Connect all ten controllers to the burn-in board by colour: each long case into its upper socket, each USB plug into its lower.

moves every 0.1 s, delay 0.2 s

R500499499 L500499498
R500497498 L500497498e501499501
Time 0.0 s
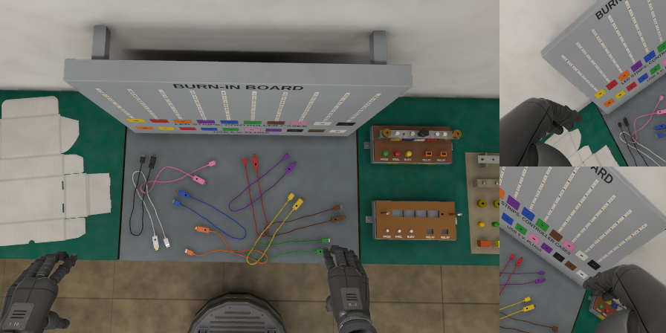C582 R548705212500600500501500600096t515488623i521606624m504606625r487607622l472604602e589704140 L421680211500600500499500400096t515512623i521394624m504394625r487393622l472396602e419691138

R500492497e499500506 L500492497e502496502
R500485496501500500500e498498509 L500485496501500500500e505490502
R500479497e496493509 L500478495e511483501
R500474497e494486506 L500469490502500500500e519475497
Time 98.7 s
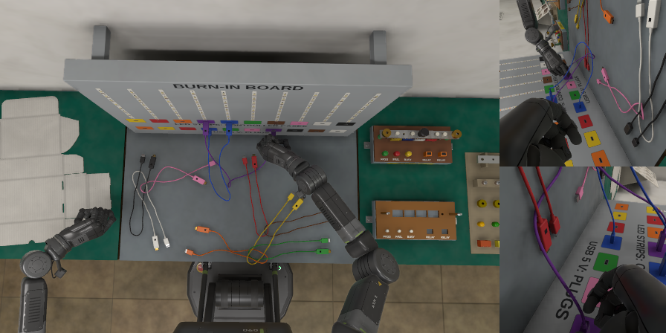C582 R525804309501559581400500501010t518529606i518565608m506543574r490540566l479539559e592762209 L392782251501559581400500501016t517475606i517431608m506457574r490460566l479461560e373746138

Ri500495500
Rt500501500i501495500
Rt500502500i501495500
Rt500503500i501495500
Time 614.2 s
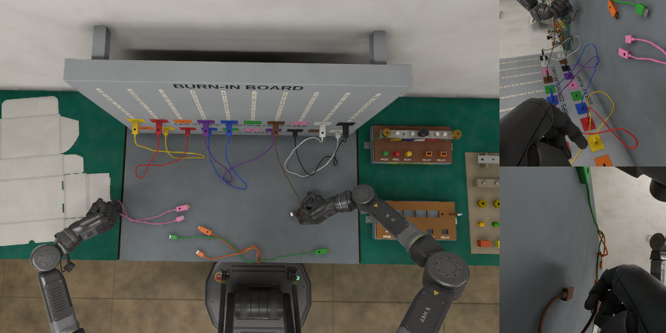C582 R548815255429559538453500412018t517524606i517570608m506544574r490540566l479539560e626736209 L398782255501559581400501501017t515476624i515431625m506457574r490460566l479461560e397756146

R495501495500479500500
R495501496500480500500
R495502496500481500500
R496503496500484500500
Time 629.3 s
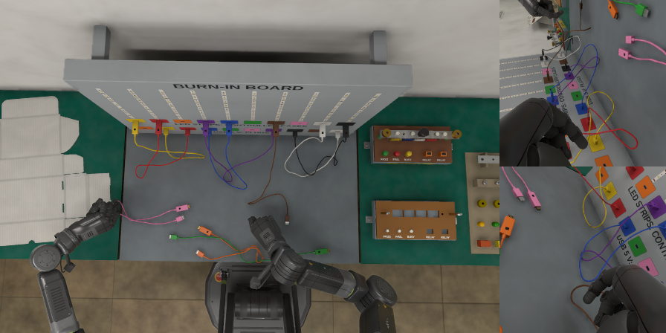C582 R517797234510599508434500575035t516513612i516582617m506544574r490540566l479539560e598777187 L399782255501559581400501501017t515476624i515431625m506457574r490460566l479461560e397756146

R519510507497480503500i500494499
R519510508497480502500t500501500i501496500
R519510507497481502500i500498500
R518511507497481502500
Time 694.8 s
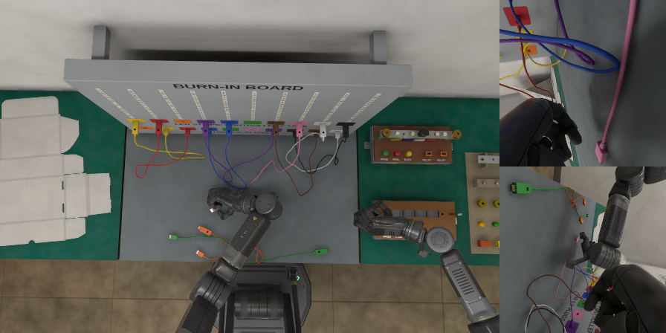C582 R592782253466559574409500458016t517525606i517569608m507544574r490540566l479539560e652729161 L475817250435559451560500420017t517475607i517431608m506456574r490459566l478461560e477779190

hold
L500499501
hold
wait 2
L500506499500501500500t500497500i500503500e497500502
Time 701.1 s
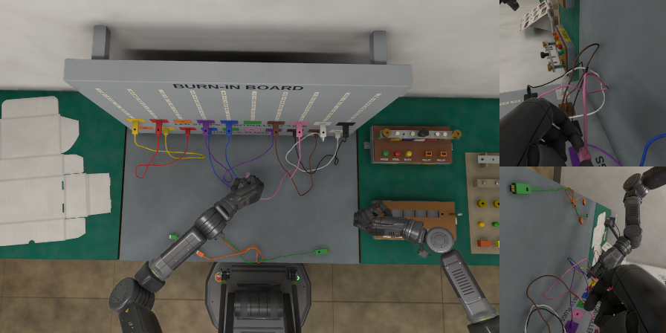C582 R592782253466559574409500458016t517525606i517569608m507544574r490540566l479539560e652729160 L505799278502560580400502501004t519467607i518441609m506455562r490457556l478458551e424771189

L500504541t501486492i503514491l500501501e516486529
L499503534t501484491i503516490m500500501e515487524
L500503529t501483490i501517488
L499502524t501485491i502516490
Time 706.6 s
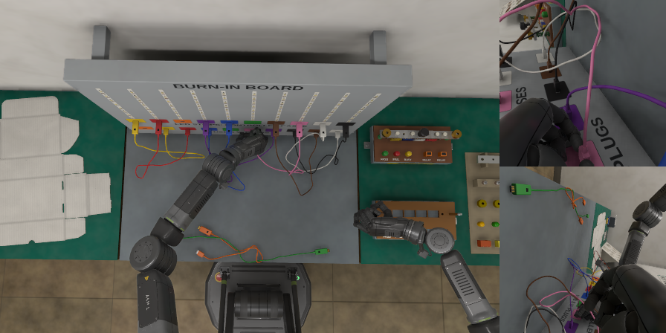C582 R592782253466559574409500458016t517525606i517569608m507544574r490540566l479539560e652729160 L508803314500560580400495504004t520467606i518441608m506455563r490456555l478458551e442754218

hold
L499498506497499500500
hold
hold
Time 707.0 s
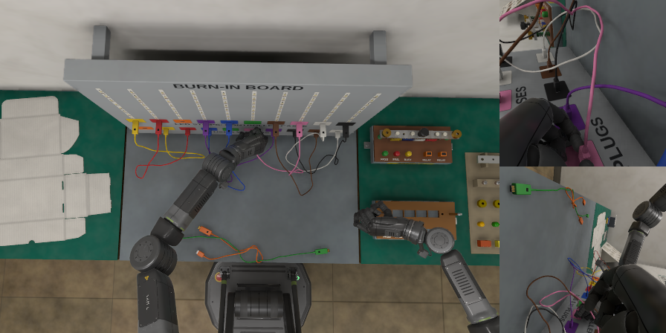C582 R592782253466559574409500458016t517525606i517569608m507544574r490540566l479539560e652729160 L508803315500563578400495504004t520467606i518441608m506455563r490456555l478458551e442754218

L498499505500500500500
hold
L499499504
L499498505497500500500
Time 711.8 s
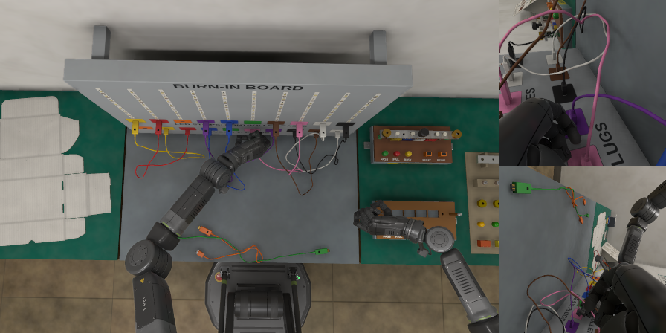C582 R592782253466559573409500458016t517525606i517569608m507544574r490540566l479539560e652729160 L508802310503561579400502503017t517476607i517431607m506457574r490459563l478460557e436757213

L486492443502513508500
L480496444502516510500r500501501
L474499447502517512500
L471502451502518512500
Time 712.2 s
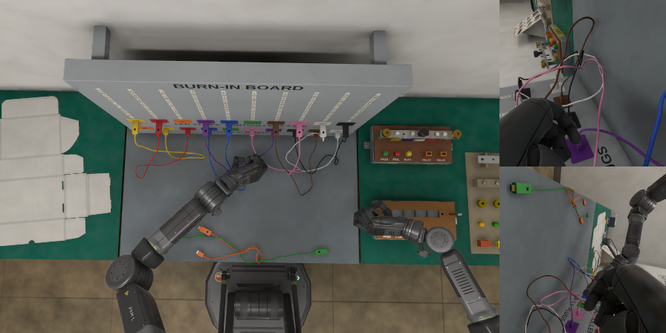C582 R592782253466559573409500458016t517525606i517569608m507544574r490540566l479539560e652729160 L505799289507560580401495512017t517476607i517431607m506457574r490459565l479460559e422759203

L469504454503518512500
L468505455505518511500
L466504454505518511500
L465504452505517510500
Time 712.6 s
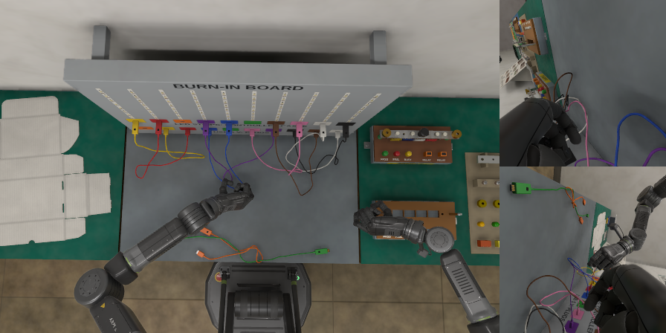C582 R592782253466559574409500458016t517525606i517569608m507544574r490540566l479539560e652729160 L495799270516559579408479534017t517476607i517431607m506456574r490460566l479460559e406750195

L466504453505515509500
L468505455505512507500
L475504464502511505500
L484504475497511504500
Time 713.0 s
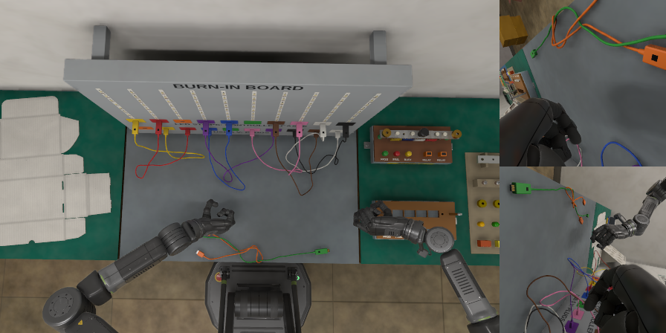C582 R592782253466559574409500458016t517525606i517569608m507544574r490540566l479539560e652729160 L483801251525556579422464551017t517476607i517431607m506456574r490460566l479460559e393739184

L491503485492512504500
L494503488489513504500
L495502488488515504500
L496502488488516505500
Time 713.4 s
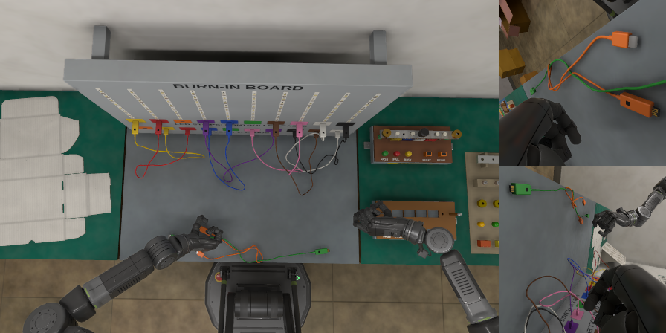C582 R592782253466559574409500458016t517525606i517569608m507544574r490540566l479539560e652729160 L476803239534559573433461563017t517476607i517431607m506456574r490460566l479460559e388732179

L495503489489517507500
L495503490490517508500
L496503489490516508500
L496502490490516509500
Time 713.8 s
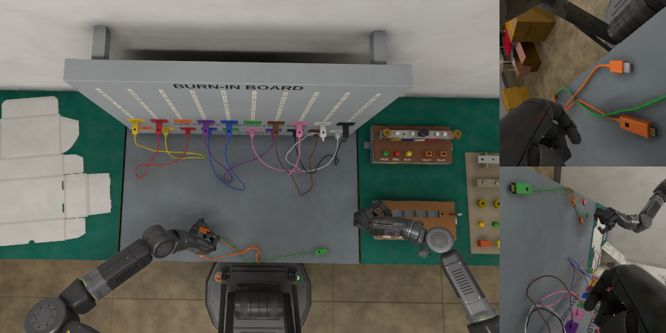C582 R592782253466559574409500458016t517525606i517569608m507544574r490540566l479539560e652729160 L474804234543572555450468581017t517476607i517431607m506456574r490460566l479460559e390732183

L496502491491516509500
L496503491491516510500
L496504491492516511500
L496503491493516511500
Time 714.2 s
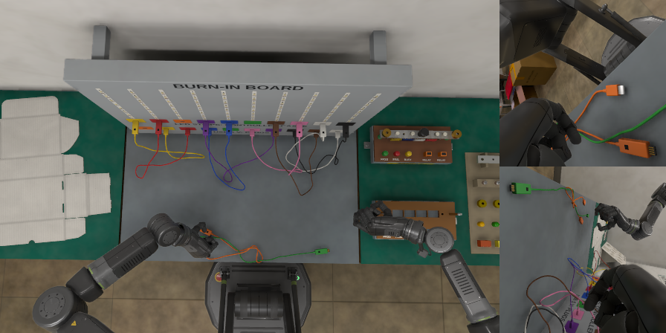C582 R592782253466559574409500458016t517525606i517569608m507544574r490540566l479539560e652729160 L473806229544583535474475593017t517476607i517431607m506456574r490460566l479460559e393734189

L496503491494516511500
L496503491494516512500e516501522
L496505490495516513500
L496505490496516512500
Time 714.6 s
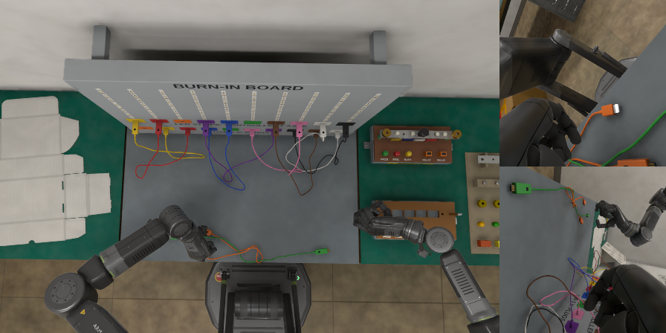C582 R592782253466559574409500458016t517525606i517569608m507544574r490540566l479539560e652729160 L471807225537591517498482598017t517476607i517431607m506456574r490460566l479460559e399736197

L496505490497516512500
L495505490498517513500
L495507490498516513500
L495508489499516513500
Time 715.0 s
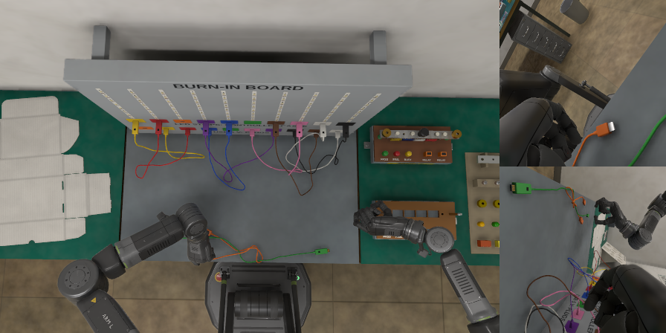C582 R592782253466559574409500458016t517525606i517569608m507544574r490540566l479539560e652729160 L469810220524597505522490597017t517476607i517431607m506456574r490460566l479460559e405737204

L495509489500515512500
L494509490501513510500
L494510491501509507500
L493512490500505504500
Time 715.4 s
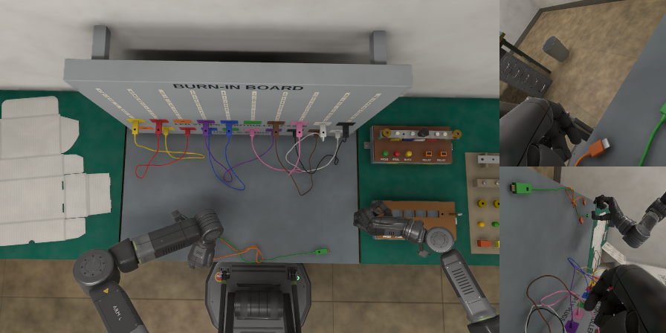C582 R592782253466559574409500458016t517525606i517569608m507544574r490540566l479539560e652729160 L467813216505600500546497589017t517476607i517431607m506456574r490460566l479460559e413740211

L494511491
hold
hold
hold
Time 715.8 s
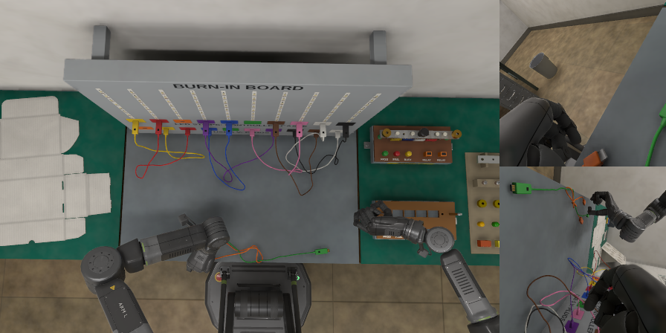C582 R592782253466559574409500458016t517525606i517569608m507544574r490540566l479539560e652729160 L465817213500600500551500586017t517476607i517431607m506456574r490460566l479460559e414741210

hold
hold
hold
L499500501
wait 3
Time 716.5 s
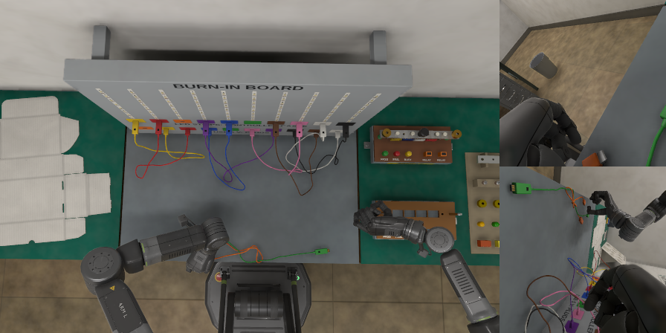C582 R592782253466559574409500458016t517525606i517569608m507544574r490540566l479539560e652729160 L464818213500600500551500586017t517476607i517431607m506456574r490460566l479460559e414741210

L500506499t500498500i500502500
L501513500t500496499i500503499
L501515500t500498500i500502500
L500512500t500496499i500504499m500500499r500500499
L499507499t500500501i500500501m500500501r499500500
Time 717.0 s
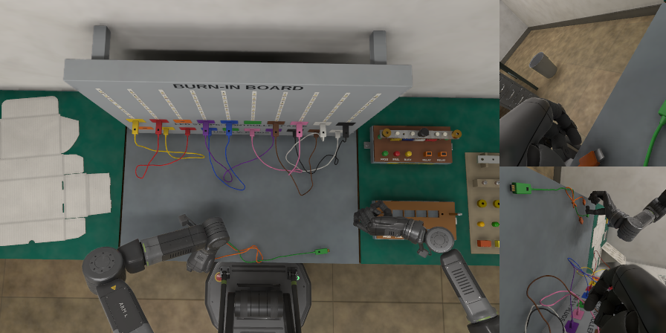C582 R592782253466559574409500458016t517525606i517569608m507544574r490540566l479539560e652729160 L465820213500600500551500586015t517474606i517432607m506457574r490460566l479460559e415743210

Lt500498499i500503499m500500499r500500499
Lt500502500i500499500m500500501r500500501
Li500499500
hold
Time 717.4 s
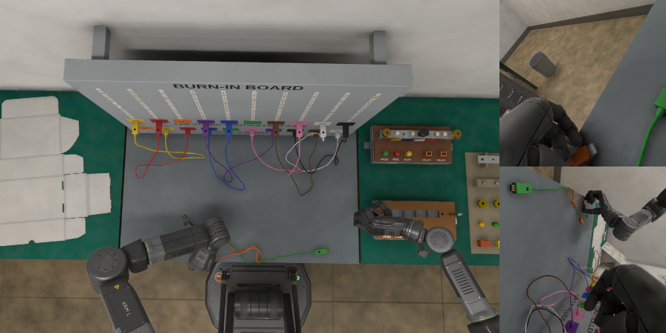C582 R592782253466559574409500458016t517525606i517569608m507544574r490540566l479539560e652729160 L465824213500600500551500586011t517471606i518435607m506457573r490460565l479460559e416744210

Lt500496501i500504501
hold
Li500505500
Lt501497500i501505500
Li501505500
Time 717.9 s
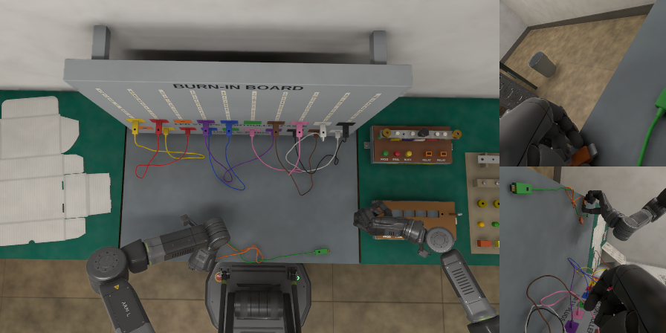C582 R592782253466559574409500458016t517525606i517569608m507544574r490540566l479539560e652729160 L465824212500600500551500586008t517470607i518437608m506457574r490460566l479460559e416744210

Lt500498499i500505500
Lt500500498i500502498r500500499
Lt500496497i501505497m500500497r500500497l500500498
Lt501491495i502508495
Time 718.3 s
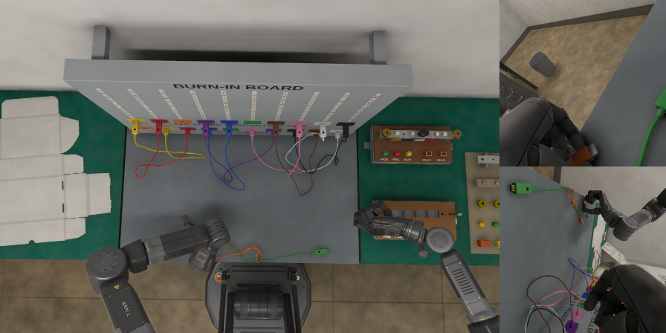C582 R592782253466559574409500458016t517525606i517569608m507544574r490540566l479539560e652729160 L465824212500600500551500586005t517468607i518441608m506457574r490460566l479460559e416744210

Lt501491496m500500497r500500497l501500497
Lt501490496i502511495m500500497r500500497
Lm500500497r500500497l501499498
Lt501490495m500500497r500500497l500500498
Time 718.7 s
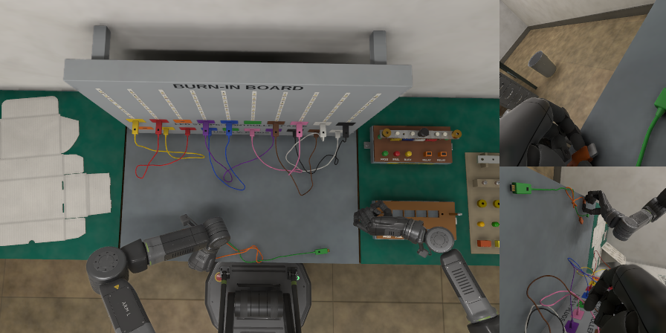C582 R592782253466559574409500458016t517525606i517569608m507544574r490540566l479539560e652729160 L465824213500600500551500586004t518467606i519441608m506457571r490460563l479460557e416744210

Li501511494m500500497r500500497l500500498
hold
L499499500m500500497r500499497l500499498
L498493500
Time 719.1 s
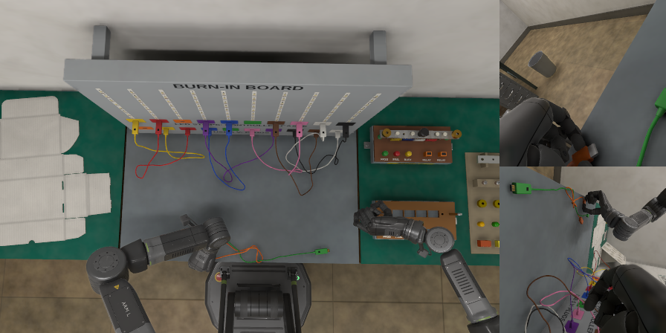C582 R592782253466559574409500458016t517525606i517569608m507544574r490540566l479539560e652729160 L465824213500600500551500586004t518467606i519441608m506457567r490460559l479460554e416744210

L496487500m500499497l500499498
L488485501500498500500
L479487501500496501500r499499499l500499499
L470491502500494500500e478484489
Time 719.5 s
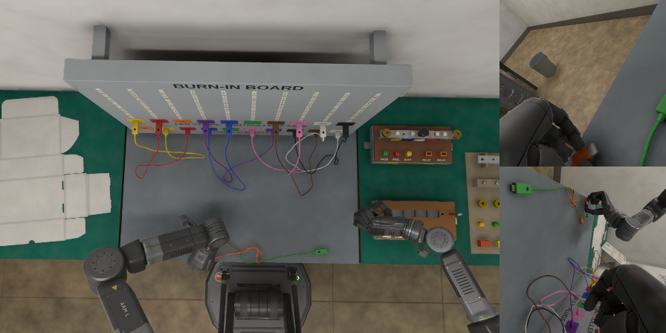C582 R592782253466559574409500458016t517525606i517569608m507544574r490540566l479539560e652729160 L464821213500600500551500586004t518467607i518441608m506456564r490459557l478459552e415743210

L464494503500492500500
L458497503500489500500m500499499r500498499
L455498503500487500500
L455499503500487500500
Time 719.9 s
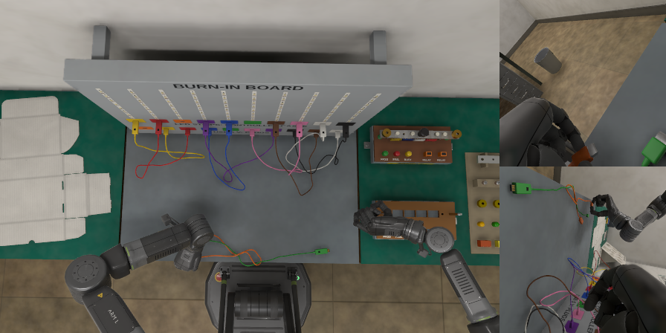C582 R592782253466559574409500458016t517525606i517569608m507544574r490540566l479539560e652729160 L452817214500600500543500590004t518467607i518441608m506456563r490459556l478458551e407737206

L457500503500488500500
L462502503500490500500
L466503503500492500500
L472506503500494501500
